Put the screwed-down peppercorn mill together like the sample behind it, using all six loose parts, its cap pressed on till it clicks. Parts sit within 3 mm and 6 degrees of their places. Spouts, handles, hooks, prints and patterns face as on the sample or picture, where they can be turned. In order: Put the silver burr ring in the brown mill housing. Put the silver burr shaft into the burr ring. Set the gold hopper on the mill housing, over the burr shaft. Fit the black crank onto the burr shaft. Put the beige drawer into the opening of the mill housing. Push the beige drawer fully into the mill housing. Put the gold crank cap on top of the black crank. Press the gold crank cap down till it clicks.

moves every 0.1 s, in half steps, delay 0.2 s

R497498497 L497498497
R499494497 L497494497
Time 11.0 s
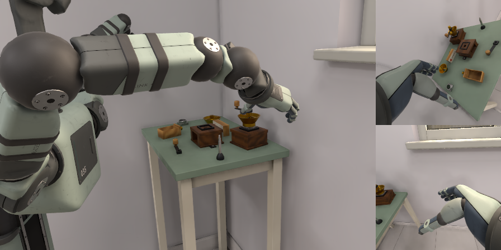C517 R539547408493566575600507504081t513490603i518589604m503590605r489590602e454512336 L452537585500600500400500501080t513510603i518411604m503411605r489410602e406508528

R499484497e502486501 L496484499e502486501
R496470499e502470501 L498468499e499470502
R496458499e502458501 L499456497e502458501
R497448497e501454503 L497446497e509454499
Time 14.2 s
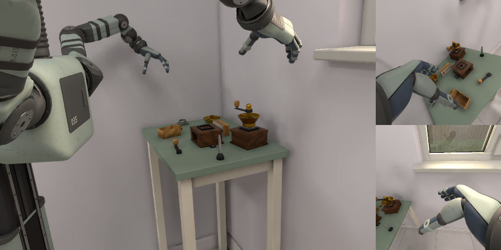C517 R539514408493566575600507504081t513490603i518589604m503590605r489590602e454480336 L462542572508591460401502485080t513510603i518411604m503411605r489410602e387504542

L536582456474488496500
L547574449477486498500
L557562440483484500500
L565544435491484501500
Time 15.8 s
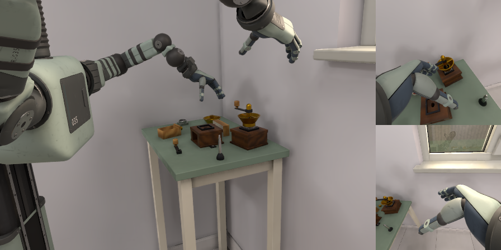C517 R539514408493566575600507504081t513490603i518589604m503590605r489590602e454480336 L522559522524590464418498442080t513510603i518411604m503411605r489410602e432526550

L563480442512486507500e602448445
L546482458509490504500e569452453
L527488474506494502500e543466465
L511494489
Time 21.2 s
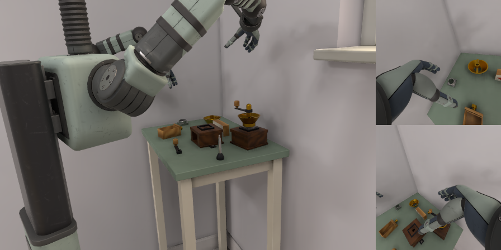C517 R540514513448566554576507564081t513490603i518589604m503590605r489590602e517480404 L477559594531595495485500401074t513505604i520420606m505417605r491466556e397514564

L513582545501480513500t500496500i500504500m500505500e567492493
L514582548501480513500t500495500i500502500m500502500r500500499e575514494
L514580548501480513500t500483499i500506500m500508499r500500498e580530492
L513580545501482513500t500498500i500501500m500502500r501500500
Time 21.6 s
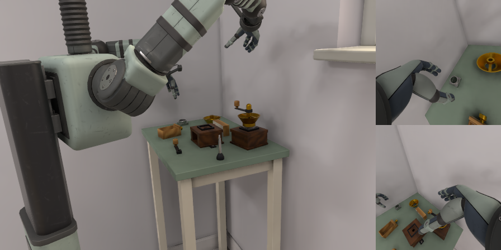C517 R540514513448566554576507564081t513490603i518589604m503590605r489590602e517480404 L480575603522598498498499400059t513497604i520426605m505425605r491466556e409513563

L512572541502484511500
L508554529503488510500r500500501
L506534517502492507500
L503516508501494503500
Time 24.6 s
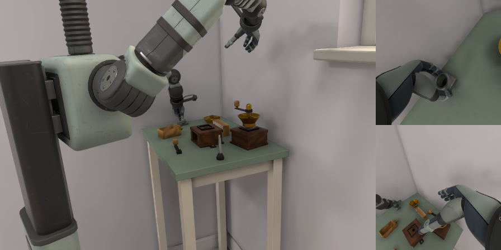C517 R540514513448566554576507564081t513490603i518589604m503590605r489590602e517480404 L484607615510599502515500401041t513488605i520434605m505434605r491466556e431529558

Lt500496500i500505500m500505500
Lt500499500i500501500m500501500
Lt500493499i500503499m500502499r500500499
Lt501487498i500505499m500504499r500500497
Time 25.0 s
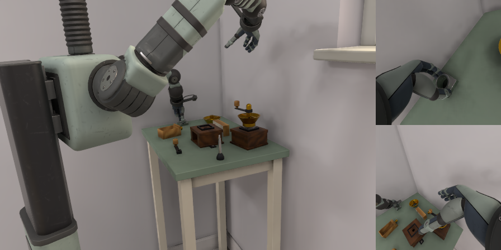C517 R540514513448566554576507564081t513490603i518589604m503590605r489590602e517480404 L484607615510599502515500401035t513486605i520438606m505438605r491466555e431529558

Lt501485497i499507499m500506498
hold
Lt501485497i499508499m500508498r500500498
Lr500500498
Lr500500498
hold
Li499508498m500509497r500500498
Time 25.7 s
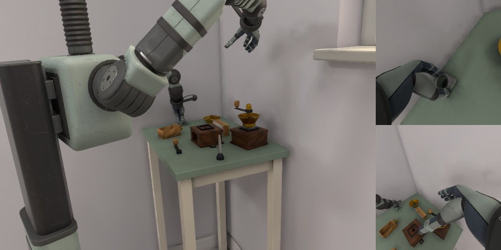C517 R540514513448566554576507564081t513490603i518589604m503590605r489590602e517480404 L484607615510599502515500401033t513484604i520438606m505438606r492466551e431529558

L497488497
L498472493
L505458474r500499498
L518454442500502500500
L526456416500504500500
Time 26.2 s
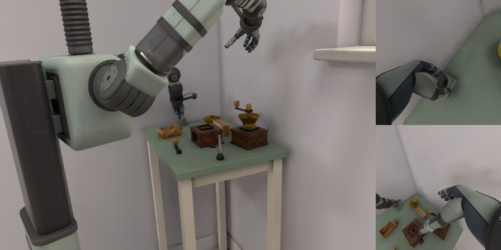C517 R540514513448566554576507564081t513490603i518589604m503590605r489590602e517480404 L484602614511599502515500401033t513484605i520439605m505438605r492466549e430526559

L531460403500504500500
L534464399500504500500r500499499e529466479
L535464398500506500500e544450468
L531466401e546440458
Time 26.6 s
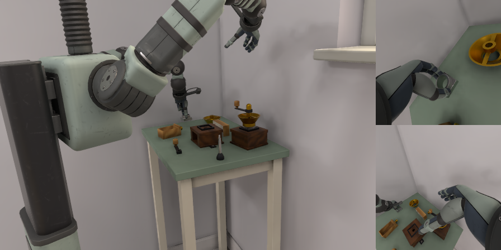C517 R540514513448566554576507564081t513490603i518589604m503590605r489590602e517480404 L491594595511599502512500401033t513484605i520439605m505438605r492465547e432519557

L529464400500504500500e551442449
L529466400499504502500e550444442
L532464399500506500500e552444432
L532464399500506500500e551444423
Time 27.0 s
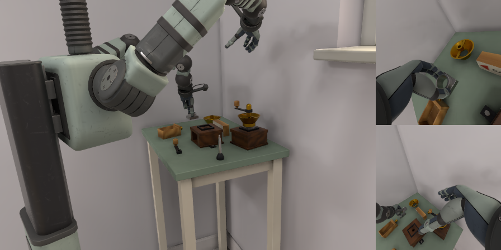C517 R540514513448566554576507564081t513490603i518589604m503590605r489590602e517480404 L499587574511599501508500400033t513484605i520439605m505438605r491464547e442506547

L531466401e547448415
L530476404500504500500e544458412
L527496412500504500500e542476418
L520514435500504500500e536494434
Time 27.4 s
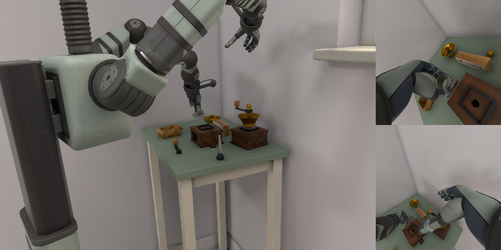C517 R540514513448566554576507564081t513490603i518589604m503590605r489590602e517480404 L506581553511599501505501400033t513484605i520439605m505438605r491464547e451494530

L509528469e527510463
L501526492
L496516500
hold
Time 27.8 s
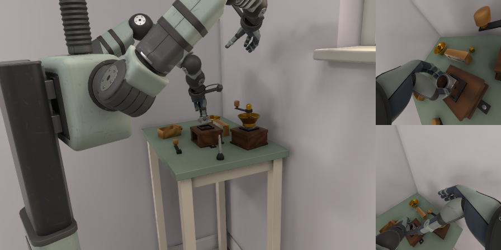C517 R541514513448566554576507564081t513490603i518589604m503590605r489590602e517479404 L510585544511599501503501400033t513484605i520439605m505438605r491464547e457494521

hold
hold
L498498499
Lt502485497
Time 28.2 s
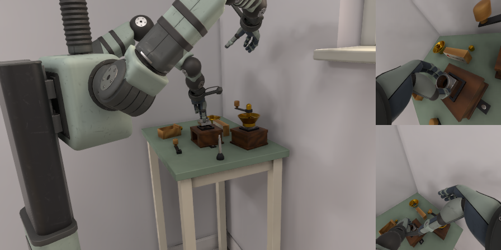C517 R540514513448566554576507564081t513490603i518589604m503590605r489590602e517479404 L509586544511599501503501400033t513484605i520439605m505438605r491464547e457495521

hold
hold
hold
hold
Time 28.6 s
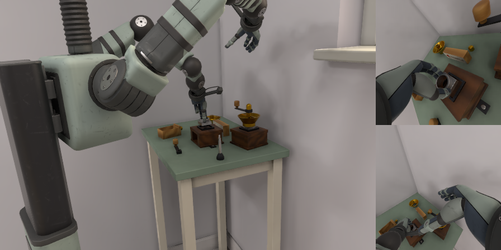C517 R540514513448566554576507564081t513490603i518589604m503590605r489590602e517479404 L509586544511599501503501400033t513484605i520439605m505438605r491464547e457495521

hold
L496498500
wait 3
L498500499500500504500
L500502500502500507500
L500504500503500508500
L501504498503500508500
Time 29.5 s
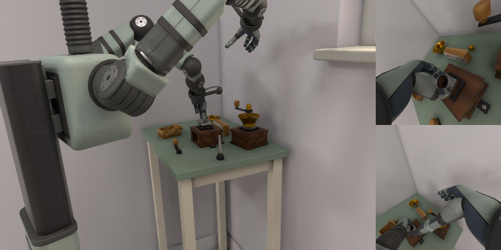C517 R540514513448566554576507564081t513490603i518589604m503590605r489590602e517479404 L509587544509600501503501400033t513484605i520439605m505438605r491464547e458496520

L501504498503500510500
L501504498503500510500
L501504498
L503504499
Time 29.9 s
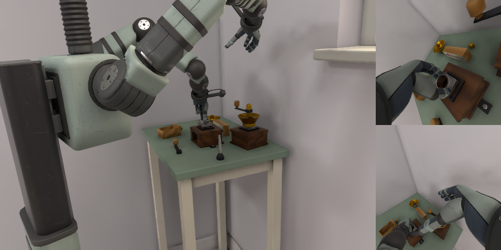C517 R540514513448566554576507564081t513490603i518589604m503590605r489590602e517479404 L510588544502600503503503400033t513484605i520439605m505438605r491464547e461498516

hold
L498502499
L498500499499500497500
L498500499498500495500
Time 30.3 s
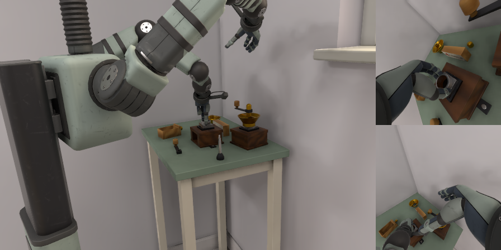C517 R540514513448566554576507564081t513490603i518589604m503590605r489590602e517479404 L511589544501600504503504400033t513484605i520439605m505438605r491464547e462500516

L496500500498500495500
L496500500498500495500
hold
L496500500499500497500
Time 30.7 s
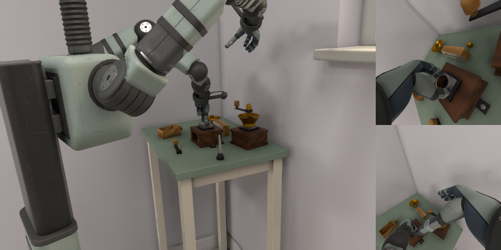C517 R540514513448566554576507564081t513490603i518589604m503590605r489590602e517479404 L511590544503600503503503400033t513484605i520439605m505438605r491464547e461499517

L496500500498500495500
L496500500
L495502502497500497500
L493506502497500497500
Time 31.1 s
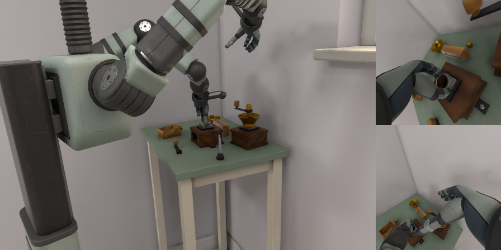C517 R540514513448566554576507564081t513490603i518589604m503590605r489590602e517479404 L511590544506600501503501400033t513484605i520439605m505438605r491464547e460499519

L493504502499500497500
hold
hold
L497498501
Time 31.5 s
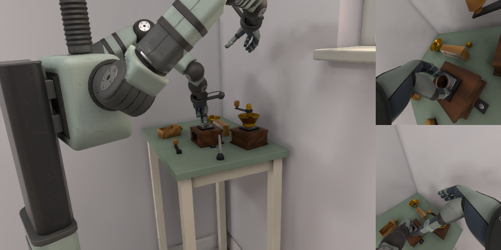C517 R540514513448566554576507564081t513490603i518589604m503590605r489590602e517479404 L510591544508600500503500400033t513484605i520439605m505438605r491464547e459499520

hold
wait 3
Ri501500500r500493501
Rm501500500r500468497
Ri502500500m502500500r501447475
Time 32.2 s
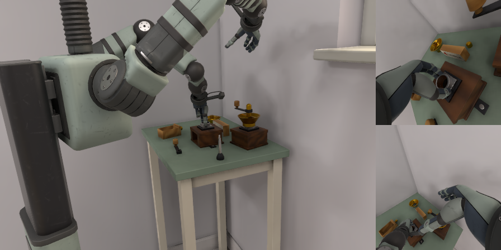C517 R540514513448566554576507564081t513490603i518589604m503590605r489590602e517479404 L510591544508600500503500400033t513485605i520439605m505438605r491464547e459499520

Rr502454458
Rr502476461
hold
Rr501499493
